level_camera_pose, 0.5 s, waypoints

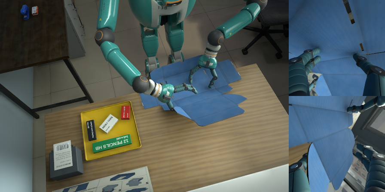R 142 890 455, 88 47 -11, 46 -73 50, 102, tips 0 -61 146, 12 58 147, -12 58 147. L 233 971 599, -22 82 -53, 95 6 -30, 84, tips 0 51 146, 12 -50 147, -12 -50 147. Base. Camera 1774, -5 88 48, 100 6 0
R535722364588547489546427550102t500500500i500500500m500500500 L558743400478582447595506470084t500500500i500500500m500500500 B500500500

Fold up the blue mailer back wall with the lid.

R533725374585553501530451582085t500506500m500501500 L558746400476583450595509470083t500500501i500500501
